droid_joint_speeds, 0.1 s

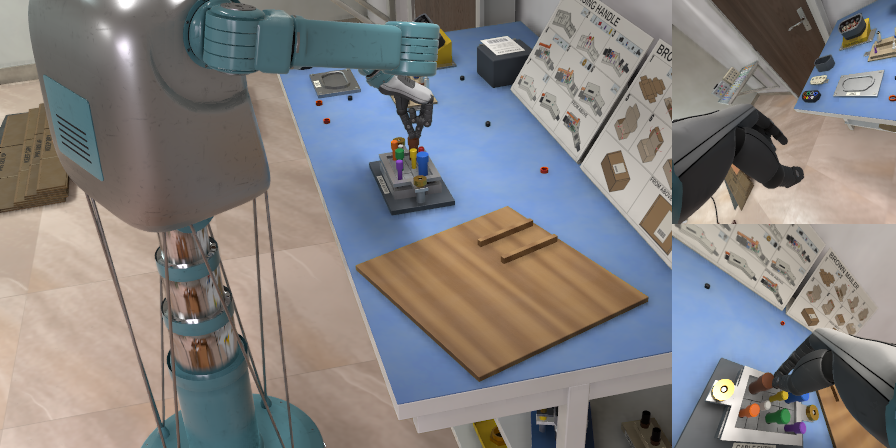R joints 78 23 -102 96 44 -97 127, 486 -152 108, 0 0 -100, 66 -75 0, 0, tips 14 41 125, 17 51 126, 6 44 67. L joints 72 101 -76 123 57 -62 64, 378 499 248, 0 0 -100, -87 -50 0, 26, tips 15 -18 124, 15 -75 125, 7 -43 74. Torso joints 424. Base. Camera -668 -1409 949, 51 69 -52, 77 -63 -8

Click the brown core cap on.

[-0.01, -0.03, 0.01, -0.02, 0.00, -0.02, 0.01, 1.00, 0.000, 0.000, 0.000, 0.000, 0.000, 0.000, 0.000, 0.000, 0.000, 0.00, 0.02, -0.01, 0.00, 0.00, 0.02, -0.01, 0.73, 0.000, 0.000, 0.000, 0.000, 0.000, 0.000, 0.000, 0.000, 0.000, 0.000, 0.000, 0.000, 0.00]
